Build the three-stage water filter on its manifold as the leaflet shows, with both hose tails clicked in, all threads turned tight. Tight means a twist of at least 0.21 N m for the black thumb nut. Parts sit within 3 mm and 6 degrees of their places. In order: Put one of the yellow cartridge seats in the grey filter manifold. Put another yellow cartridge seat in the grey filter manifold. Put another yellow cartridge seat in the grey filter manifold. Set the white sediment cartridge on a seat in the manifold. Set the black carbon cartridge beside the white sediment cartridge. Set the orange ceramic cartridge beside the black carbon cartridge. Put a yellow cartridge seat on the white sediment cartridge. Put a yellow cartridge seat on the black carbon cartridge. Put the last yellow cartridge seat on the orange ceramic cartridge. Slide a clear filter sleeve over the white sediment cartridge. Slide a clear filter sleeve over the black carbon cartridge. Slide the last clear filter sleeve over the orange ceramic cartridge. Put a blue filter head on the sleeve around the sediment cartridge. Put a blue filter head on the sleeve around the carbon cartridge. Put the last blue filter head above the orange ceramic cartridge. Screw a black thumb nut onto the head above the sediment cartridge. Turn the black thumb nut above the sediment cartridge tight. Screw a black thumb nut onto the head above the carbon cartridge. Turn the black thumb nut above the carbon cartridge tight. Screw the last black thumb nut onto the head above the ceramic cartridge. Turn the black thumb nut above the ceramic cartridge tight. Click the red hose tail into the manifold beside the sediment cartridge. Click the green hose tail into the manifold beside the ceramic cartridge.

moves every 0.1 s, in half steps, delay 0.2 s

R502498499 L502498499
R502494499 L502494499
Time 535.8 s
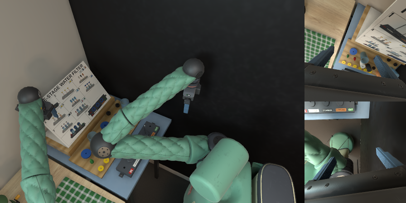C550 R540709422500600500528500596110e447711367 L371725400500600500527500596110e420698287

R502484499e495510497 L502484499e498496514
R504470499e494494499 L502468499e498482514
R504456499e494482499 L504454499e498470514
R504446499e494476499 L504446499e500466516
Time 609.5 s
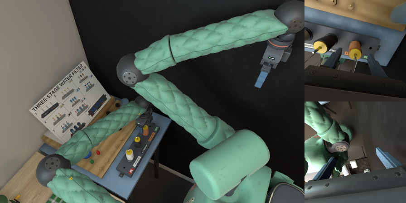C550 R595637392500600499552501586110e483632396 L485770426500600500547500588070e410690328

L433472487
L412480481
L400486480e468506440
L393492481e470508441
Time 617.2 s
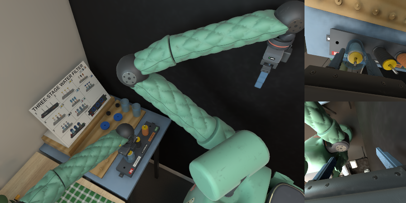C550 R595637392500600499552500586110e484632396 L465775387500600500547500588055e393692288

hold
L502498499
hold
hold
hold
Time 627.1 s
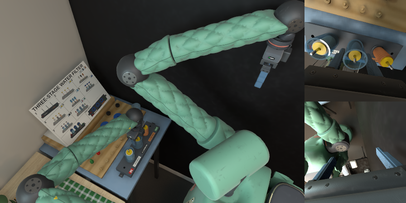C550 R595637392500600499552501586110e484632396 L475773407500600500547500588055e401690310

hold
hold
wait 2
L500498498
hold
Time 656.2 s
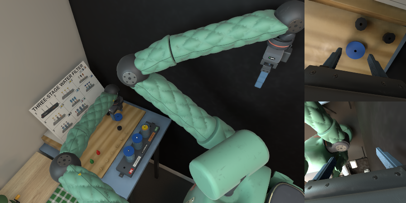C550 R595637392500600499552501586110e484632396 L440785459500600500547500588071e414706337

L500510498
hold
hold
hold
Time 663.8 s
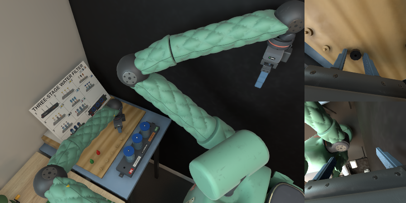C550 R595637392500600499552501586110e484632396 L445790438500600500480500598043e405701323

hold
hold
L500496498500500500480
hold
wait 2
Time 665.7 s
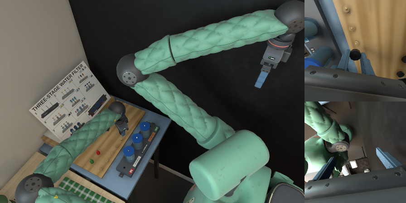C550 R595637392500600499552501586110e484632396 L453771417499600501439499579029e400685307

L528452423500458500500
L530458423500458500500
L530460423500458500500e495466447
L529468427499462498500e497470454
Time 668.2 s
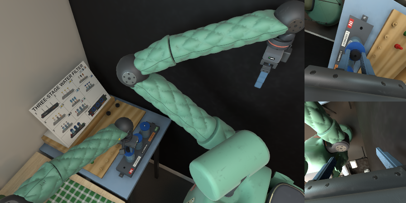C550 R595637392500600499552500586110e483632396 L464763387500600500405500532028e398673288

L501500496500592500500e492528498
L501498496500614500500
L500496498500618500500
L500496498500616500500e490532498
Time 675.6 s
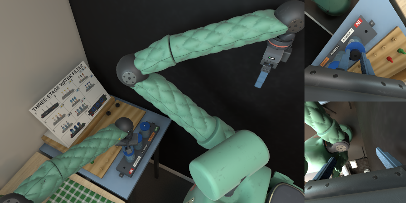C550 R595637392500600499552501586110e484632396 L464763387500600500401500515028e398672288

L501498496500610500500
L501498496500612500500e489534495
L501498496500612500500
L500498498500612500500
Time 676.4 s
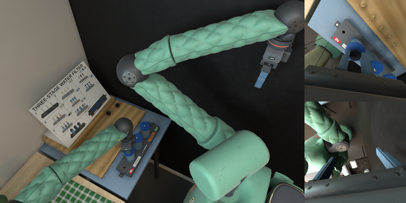C550 R595637392500600499552501586110e484632396 L464763387500600500514500599028e395682286

L500498498500610500500
L500498498500610500500
L500498498500610500500e494528499
L500498498500612500500
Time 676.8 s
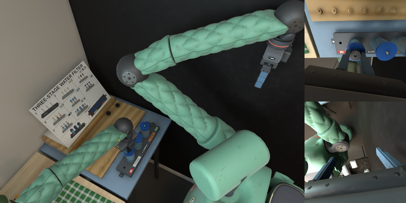C550 R595637392500600499552501586110e483632396 L464763387500600500580500561028e394687286

L502498499500610500500e496518499
L502498499500612500500
L502498499500602500500
L502498499500568500500
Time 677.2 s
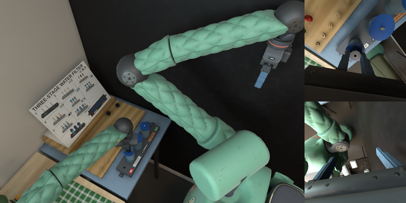C550 R595637392500600499552500586110e484633396 L464763387500600500599500487028e393690286

L502498499500528500500
hold
hold
hold
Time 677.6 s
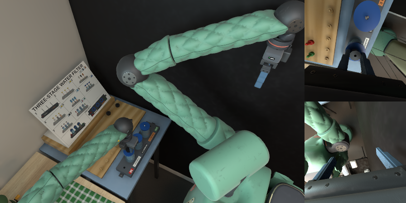C550 R595637392500600499552500586110e484632396 L464763387500600500591500458028e393692286

hold
L502498499500500500510
hold
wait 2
L500496498500476500500
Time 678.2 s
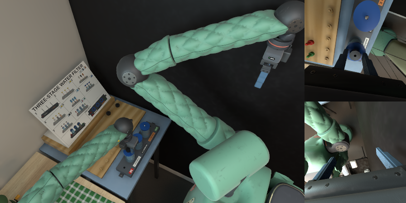C550 R595637392500600499552500586110e484632396 L464764387500600500591500458038e393692286

L500496498500434500500e500494498
L502498499500402500500
L502498499500390500500e504484501
L502498499500390500500
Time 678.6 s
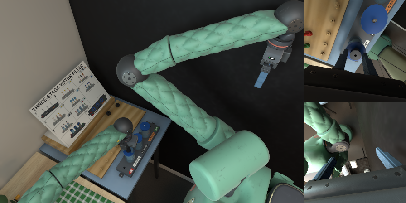C550 R595637392500600499552500586110e484632396 L464763387500600500600500496038e393690286

L502496500500390500500
L502498499500388500500e502490500
L502498499500388500500
L502496499500388500500e504484501
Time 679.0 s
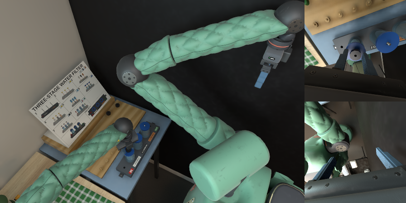C550 R595637392500600499552500586110e484632396 L464764387501600500574500567038e394686286

L502498499500390500500
L502496500500388502500e505480503
L502498499500386500500
L502496500500388500500e506480501
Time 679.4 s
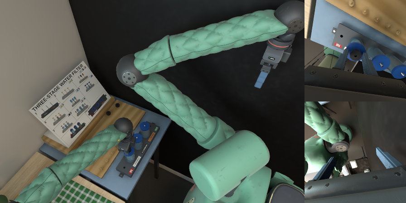C550 R595637392500600500552500586110e484632396 L464764387500600500505500600038e395682286

L502498499500388500500
L502498499500390502500
L502498499500388500500e507480504
L500496500502390500500
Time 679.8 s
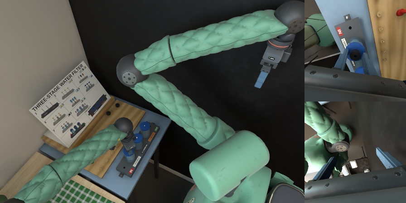C550 R595637392500600499552500586110e484632396 L464764387500600500432500574038e396677287

L500496498500388500500
L502496499500390500500
L502498499500388500500e509478506
L502498499500390500500
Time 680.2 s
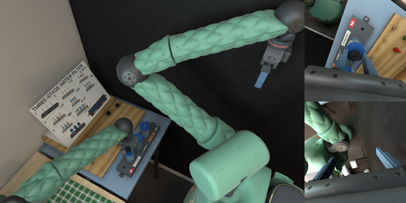C550 R595637392500600499552500586110e484632396 L464763387500600500400500504038e398672287

L502496499500390502500
L502498499500388500500e511476505
L502498499500388500500
L502496499500390500500
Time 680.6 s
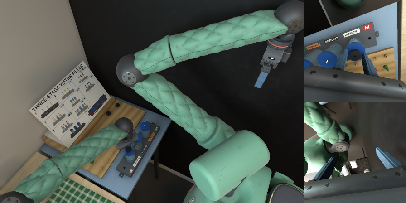C550 R595637392500600499552500586110e483632396 L464764387500600500426500432038e401665288

L502498499500388500500e515472508
L500496500500390500500
L500498498500388500500
L502496499500412500500
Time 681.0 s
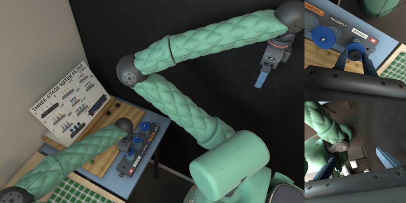C550 R595637392500600499552500586110e484632396 L464764387500600500495500400038e404658289

L502498499500452500500
hold
hold
hold
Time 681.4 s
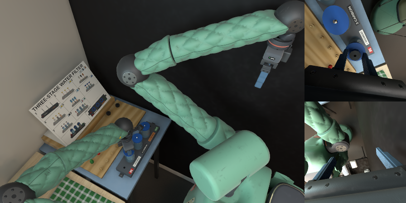C550 R595637392500600499552501586110e483632396 L464763387500600500535500406038e406654290

L502498499500500500485
hold
hold
hold
hold
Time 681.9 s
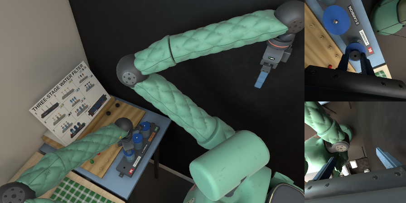C550 R595637392500600499552500586110e484632396 L464764387500600500535500406028e406654290

L503496497500500500493
L503496497500524502504
L502496499500566502500e486528498
L502496499500600500500
L502498499500612500500e477546494
L503498497500610500500
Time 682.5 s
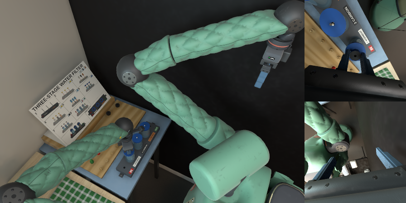C550 R595637392500600499552501586110e484632396 L464764387500600500507500400028e404658289

L502498499500612500500
L502496499500610500500e481542495
L502498499500612500500
L502498499500610500500e485538496
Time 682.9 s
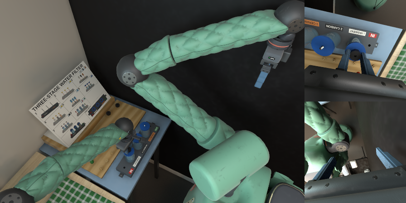C550 R595637392500600499552501586110e484632396 L464764387500600500434500425028e401665288

L500498498500612500500
L502498499500610500500e486536497
L502498499500612500500
L502498499500610500500
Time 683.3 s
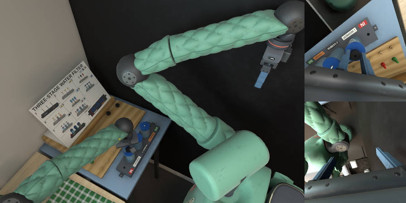C550 R595637392500600499552501586110e484632396 L464764387500600500400500494028e398671287

L502498499500610500500e488534497
L500498498500612500500
L502498499500610500500
L502498499500610500500e492530498
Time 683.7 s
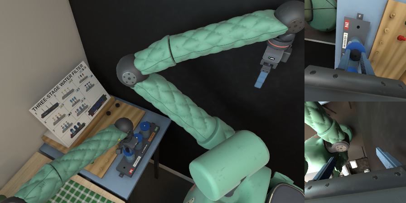C550 R595637392500600499552500586110e484632396 L464764387500600500425500566028e396677287

L502498499500612500500
L502498499500612500500
L502498499500614500500e490532498
L502498499500612500500
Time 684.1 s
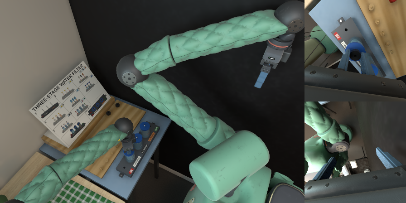C550 R595637392500600499552500586110e484632396 L464764387500600500493500600028e395682286

L502498499500612500500e494522499
L502496499500610500500
L502498499500612500500
L502498499500610500500e494526499
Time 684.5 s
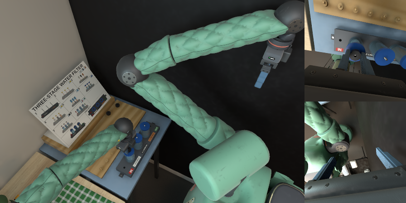C550 R595637392500600499552500586110e484632396 L464764387500600500566500575028e394686286

L502498499500610500500
L502498499500598500500
L502498499500566500500
L502496499500544500500e498508500
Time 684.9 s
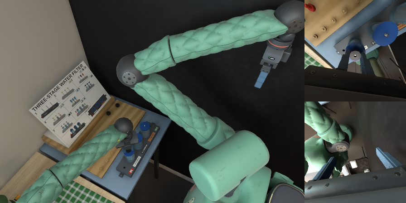C550 R595637392500600499552500586110e484632396 L464764387500600500600500506028e393690286

L502496499500538500500
L502496499500538500500
L502496499500538500500
L502496499500528500500
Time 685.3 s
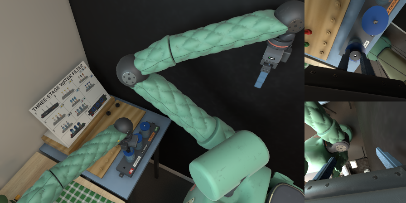C550 R595637392500600499552500586110e484632396 L464764387500600500596500473028e393691286

L502496499500514500500
hold
hold
L502496499500500500510
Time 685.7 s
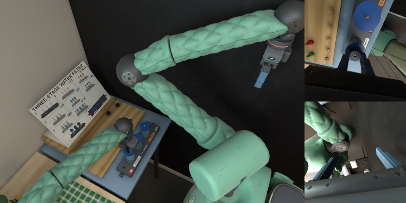C550 R595637392500600499552500586110e484632396 L464764387500600500591500458028e393692286

hold
hold
L500498498
L500498498500492500500
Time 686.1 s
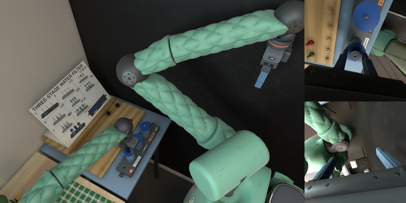C550 R595637392500600499552500586110e484632396 L465764387500600500590500457038e393692286

L500498498500456500500e502496500
L502498499500416500500
L502498499500394500500
L502498499500388500500e502490500
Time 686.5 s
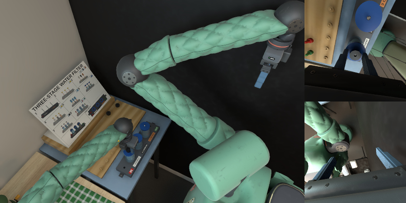C550 R595637392500600499552500586110e484632396 L464764387500600500597500476038e393690286

L502498499500388500500
L502496500500390500500e504484501
L502498499500388500500
L502496499500390500500
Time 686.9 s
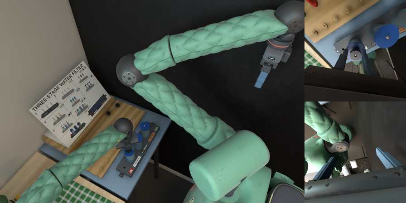C550 R595637392500600500552500586110e484632396 L464764387500600500586500551038e394687286

L502498499500388500500e504484501
L502496500500388500500
L502496500500388500500
L502498499500392500500e503490503
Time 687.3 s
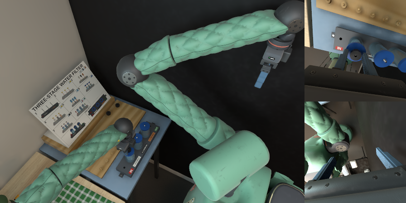C550 R595637392500600499552500586110e484632396 L464764387500600500524500597038e395682286

L502498499500392500500
L502496499500390500500e507480504
L502498499500388500500
L502496499500386502500
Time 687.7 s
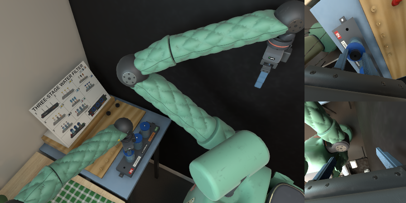C550 R595637392500600499552500586110e484632396 L464764387500600500449500586038e396678287

L502498499500388500500e507480504
L502498499500388500500
L500498498500388500500
L500496498500388500500e509480504
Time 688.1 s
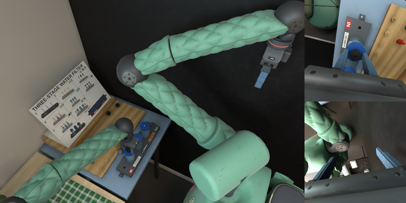C550 R595637392500600499552500586110e484632396 L465764387500600500403500525038e398672287

L500498498500388500500
L502496500500388502500
L502498499500388502500e510476509
L502498499500388500500
